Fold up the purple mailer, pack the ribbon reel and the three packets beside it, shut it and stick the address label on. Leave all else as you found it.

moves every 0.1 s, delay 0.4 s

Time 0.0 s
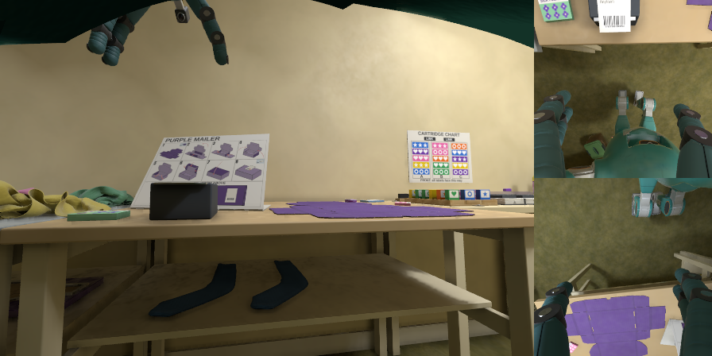C496 R560443299500600500400500495126t500425646i512574647m488574647e610420255 L467455309500600501600500506126t500575645i512426647m488426647e403424284 E496497

hold
R500499500 L500499500
R500495499e500495498 L500495499e501501504
R500490499e499489497 L500490499e501500507
R500486499e499484496 L500486499e502495506
R500482500e498480495 L500482500e503491505
R500478500501500500500e497477495 L500478500e504488504
R500475500e496476495 L500475500e505486503
R500476499e496477496 L500476499e504485502
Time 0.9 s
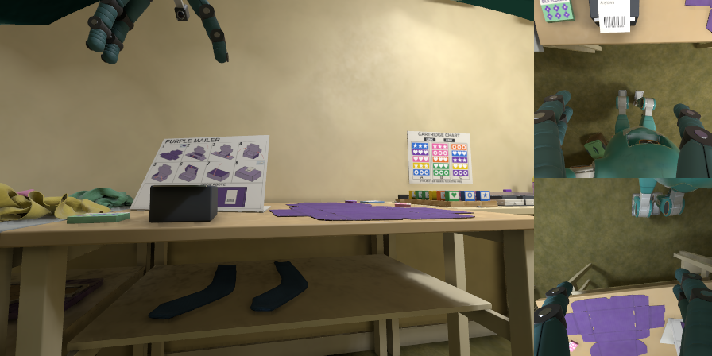C496 R560443299500600500400500495126t500425646i512574647m488574647e610419255 L467454309500600501600500506126t500575645i512426647m488426647e403426286 E496497

R500479500e497478496 L500480499e503484500
R500480500e497479496 L500481500e502483499
R500480500e497479496 L500480501501500500500e502482498
R500481500e498480497 L500481500e501481497
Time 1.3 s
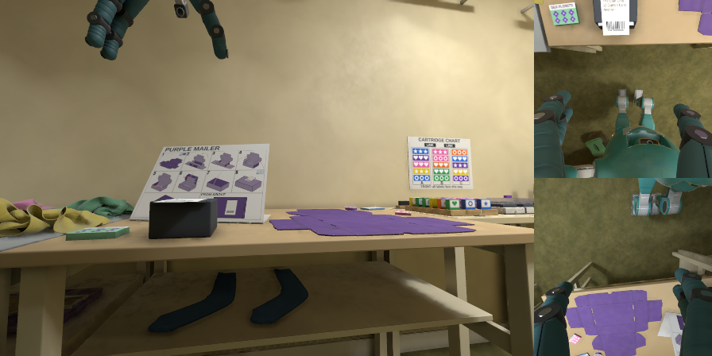C496 R561441298500600501400500495126t500425646i512574647m488574647e608418252 L467452309500600501600500506126t500575645i512426647m488426647e405429287 E496497

R500480500e498479497 L500480500e501480497
R500479500e497478496 L500479500e502479497
R500480500e497478496 L500480500e502479497
R500481499e498479496 L500481499e501480497
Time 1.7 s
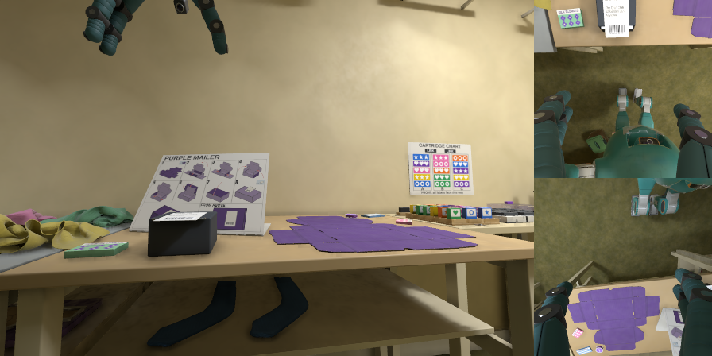C496 R561440298500600500400500495126t500425646i512574647m488574647e607417250 L467451308500600502600500506126t500575645i512426647m488426647e406430287 E496497

R500479499e498478496 L500479499e501479496
R500479500e498477495 L500479500e501479496
R500479500e498477495 L500479500e501479496
R500478499501500500500e498477494 L500478500e502478496
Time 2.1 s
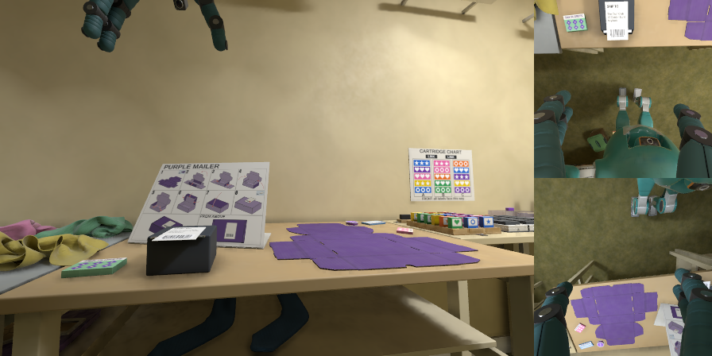C496 R561440297500600500400500495126t500425646i512574647m488574647e606416248 L467451307500600502600500506126t500575645i512426647m488426647e406430284 E496497

R500479499e498476493 L500479499501500500500e501479496
R500480499e497475493 L500480499e501480496
R499480500e497475494 L500479499e502479495
R500478500e496474493 L500478499e502477494
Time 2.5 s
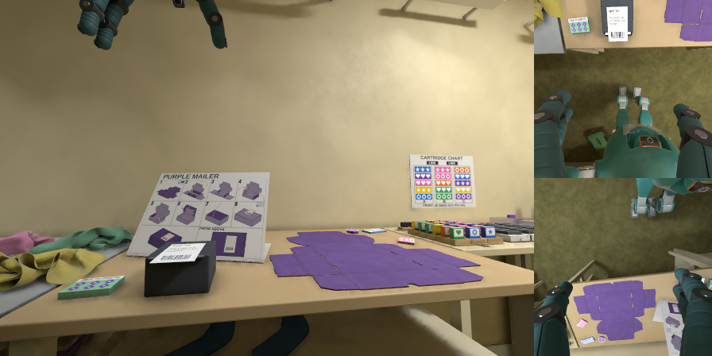C496 R561440296500600500400500495126t500425646i512574647m488574647e605415245 L467451306500600502600500506126t500575645i512426647m488426647e407430282 E496497

R500478499e496474492 L500479500e502478494
R500480499e496474491 L500480500e502479494
R500480500e495474491 L500480500e503479493
R500480500e495475493 L500481500e504480492
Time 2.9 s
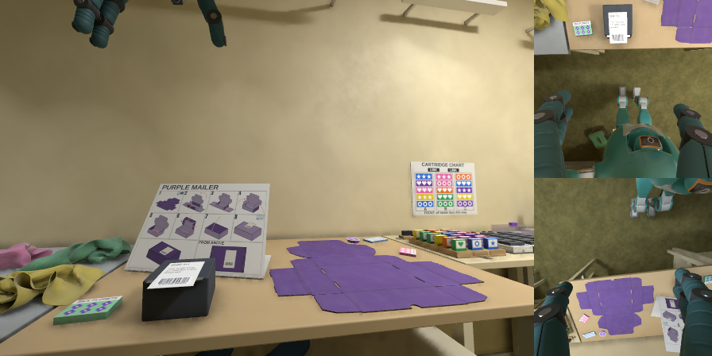C496 R561441294500600501400500495126t500425646i512574647m488574647e603414241 L467452304500600503600500506126t500575645i512426647m488426647e408431278 E496497

R500483501e498479497 L499484500e503482491
R500488502e499482499 L499488501e503483489
R500493503499500500500e499489502 L500493503499500500500e504487490
R500498504e500497506 L500500504e504495496
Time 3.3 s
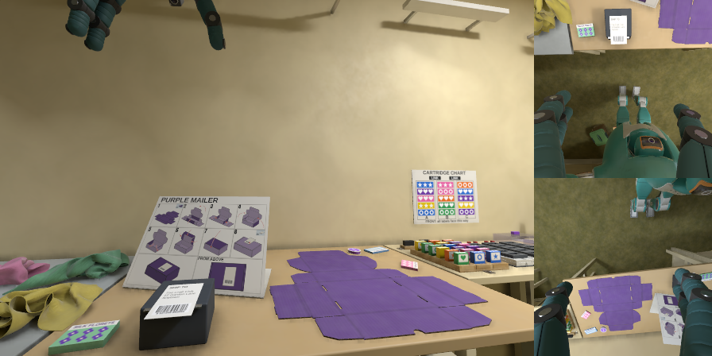C496 R561443292500600501400500495126t500425646i512574647m488574647e601413236 L467454303500600503600500506126t500575645i512426647m488426647e409431274 E496497

R500502504499500500500e501503507 L500504504499500500500
R500501502
L500498499
hold
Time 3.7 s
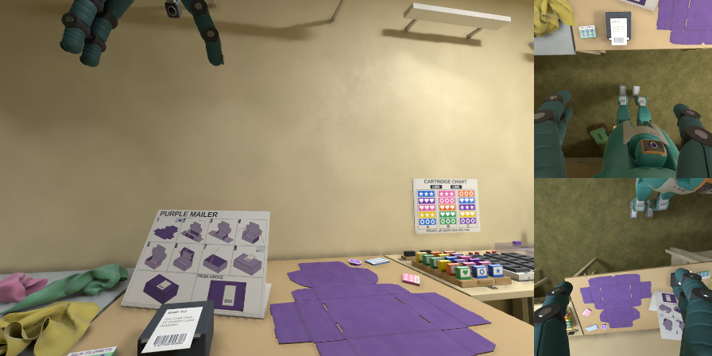C496 R561449292500600501400501494126t500425646i512574647m488574647e600418234 L467460302500600502600500505126t500575645i512426647m488426647e411437269 E496497

hold
E500517
hold
hold
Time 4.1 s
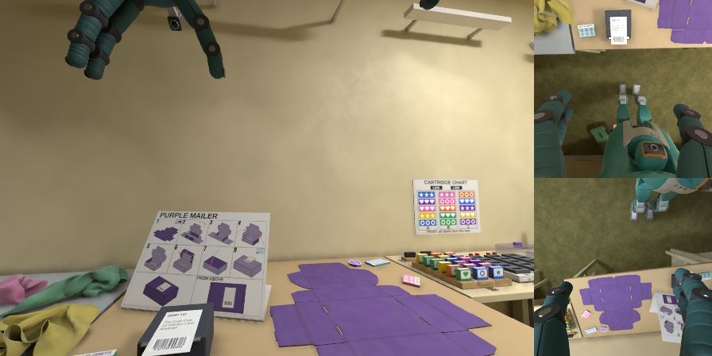C496 R561451293501600499400501495126t500425646i512574647m488574647e600420236 L467462304500600500600500505126t500575645i512426647m488426647e411439269 E496497

hold
hold
hold
E501505
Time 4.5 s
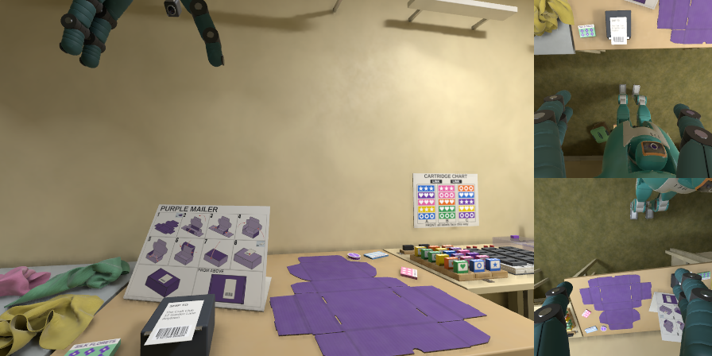C499 R561450293500600499400500494126t500425646i512574647m488574647e600419236 L467461303500600501600500505126t500575645i512426647m488426647e411438269 E496499

E503526
E505558
E508590
E510609
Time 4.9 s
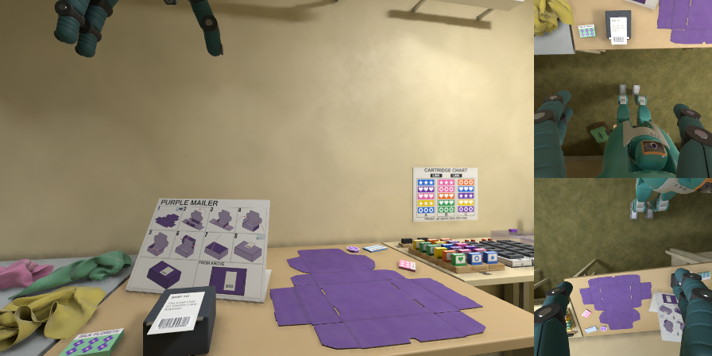C500 R561449292500600500400500495126t500425646i512574647m488574647e600418236 L467460303500600501600500505126t500575645i512426647m488426647e411437269 E496500

E511611
E509593
E506560
hold
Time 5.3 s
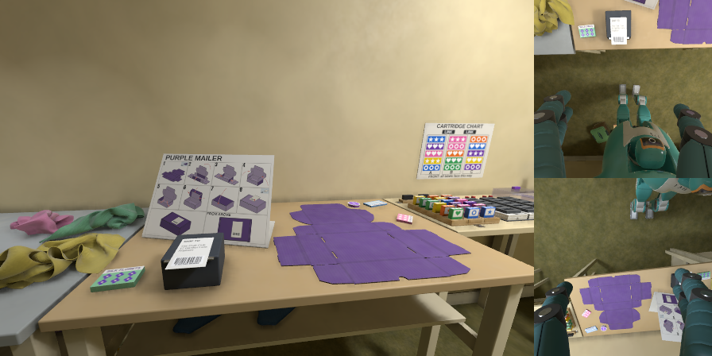C511 R562444290500600500400500497126t500425646i512574647m488574647e600414233 L469456303500600501600500503126t500575645i512426647m488426647e412433269 E497512

hold
hold
hold
hold
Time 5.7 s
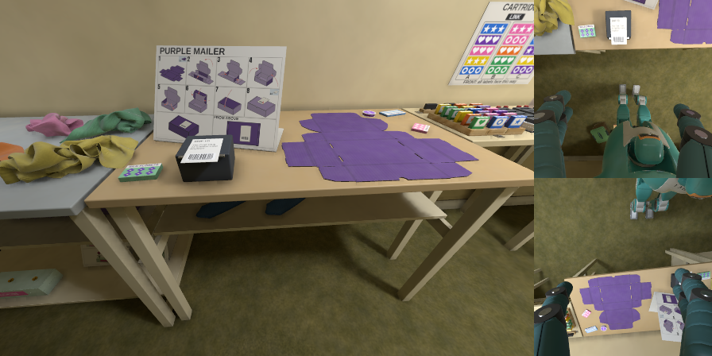C537 R565434289500600500400500501126t500425646i512574647m488574647e601403230 L472445306500600501600500499126t500575645i512426647m488426647e414422275 E500537

hold
R500509500t500503500i500497500m500497500 L500509500t500497500i500503500m500503500e496498497
R500517500t500512500i500489500m500489500 L500517500t500488500i500512500m500512500e492499496
R500513500i500488500m500488500 L499513500t500488500i500512500m500512500e494501498
Rt500510499i500489499m500489499 Lt500490500i500511500m500511500e498500499
Rt500507499i500490499m500490499 Lt500493500i500511500m500511500
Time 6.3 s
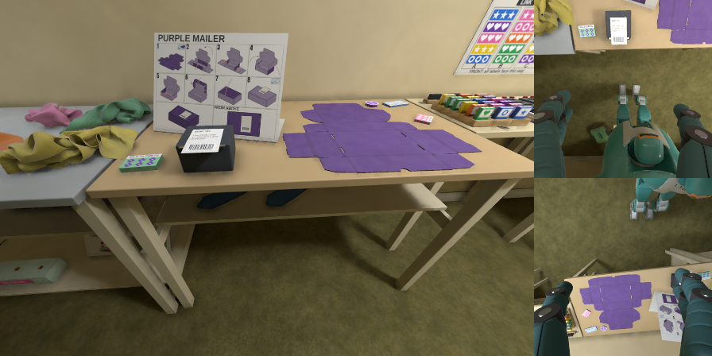C538 R565433289500600500400500501126t500425646i512574647m488574647e601403230 L473444306500600501600500499126t500575645i512426647m488426647e414422275 E500538

Rt500506500i500489500m500489500 Lt500494500i500511500m500511500
Rt500506500i500488500m500488500 Lt500494500i500511500m500511500
Rt500506500i500487500m500487500 Lt500494500i500511500m500511500
Rt500507500i500488500m500488500 Lt500493500i500511500m500511500 B501497500
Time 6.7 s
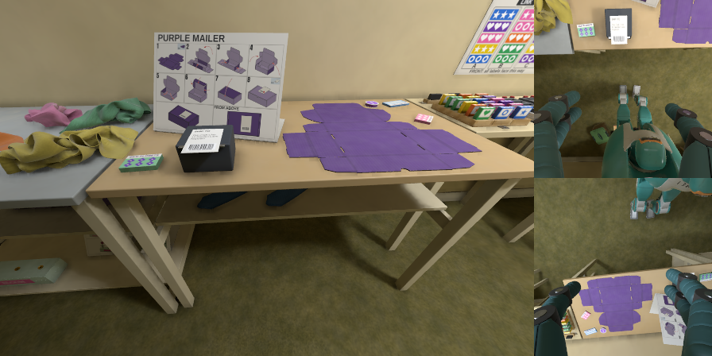C538 R565438289501600500400501501109t500436646i512562647m488562647e603404229 L472450306500600501600500499109t500564646i512438647m488438647e412421274 E500538

Rt500508500i500488500m500488500 Lt500492500i500511500m500511500 B502494501
Rt500509500i500488500m500488500 Lt500491500i500512500m500512500 B503490501
Rt500509500i500488500m500488500 L502500500t500491500i500512500m500512500 B504487501
Rt500509500i500488500m500488500 Lt500491500i500512500m500512500 B505483501
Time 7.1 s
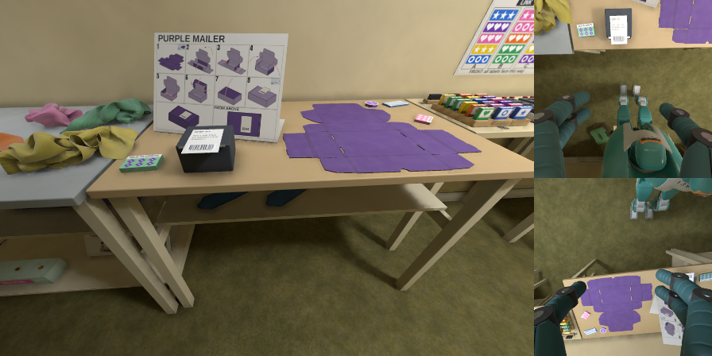C538 R565439289500600500400500501086t500445646i512548647m488548647e603404230 L472450306500600501600500499087t500556646i512451647m488451647e412422274 E500538

Rt500509500i500488500m500488500 Lt500492500i500512500m500512500 B507480502
Rt500512500i500495500m500495500 Lt500489500i500513500m500513500 B508478502
Rt500512500i500495500m500495500 Lt500488500i500513500m500513500 B508476502
Rt500512500i500497500m500497500 Lt500488499i500506499m500506499 B509473503
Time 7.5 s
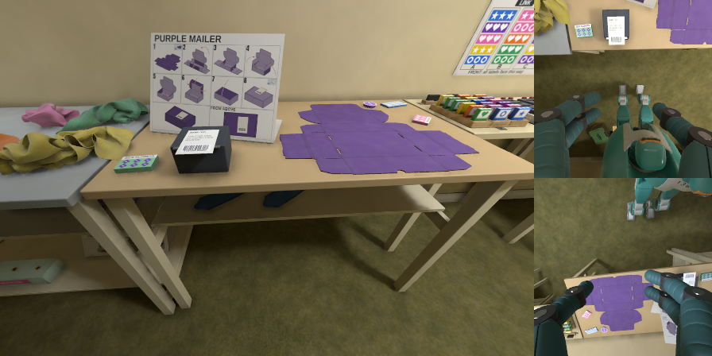C538 R565438289501600500400501501062t500454646i512534647m488534647e603404230 L472450306500600501600500499064t500546646i512465647m488465647e412422274 E500538

Rt500506500i500499500m500499500 Lt500487499i500506499m500506499 B509470503
Rt500507498i500493498m500493498 Lt500487500 B510468503
Rt500503500i500499500m500499500 Lt500494500i500501500m500501500 B511466503
Rt500507498i500496499m500496499 Lt500494498i500507499m500507499 B512465503
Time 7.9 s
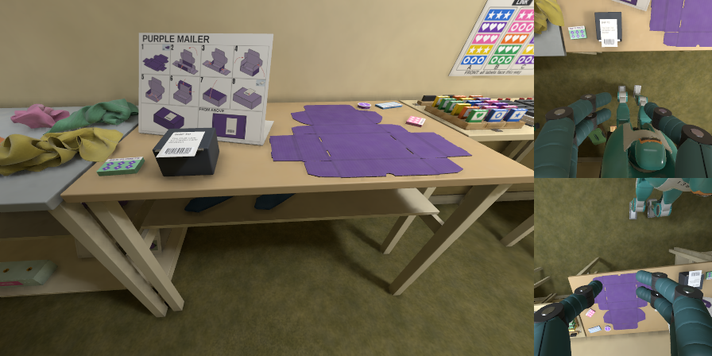C538 R565438289501600500400501501040t500467646i512524647m488524647e603404229 L472450306500600501600500499038t500534646i512479647m488479647e412421274 E500538

Rt500516495i500489497m500489497 Lt500497500i500501501m500501501 B512464503
Rt500501500i500500501m500500501 Lt500492498i500504499m500504499 B512463504
Rt500497502i500504501m500504501 Lt500483493i500511495m500511495 B512462504
Ri500507502m500507502 Lt500499500i500500499m500500499 B512462503
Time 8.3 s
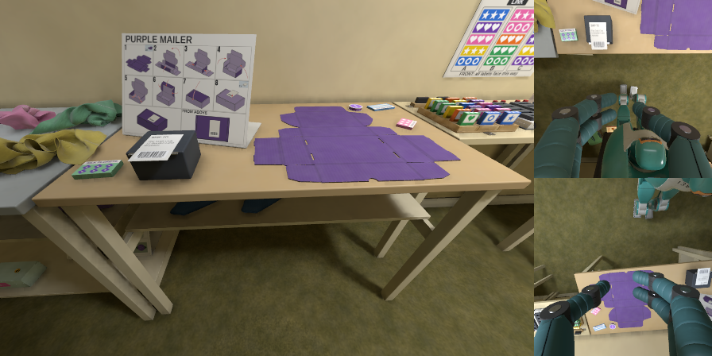C538 R565438289501600500400501501027t500475645i512519646m488519646e603404230 L472450306500600501600500499019t500520646i512484646m488484646e412421274 E500538

Lt500504502i500496501m500496501 B512462503
Li500493503m500493503 B512463504
Lt500504502i500496502m500496502 B512463504
B512464503
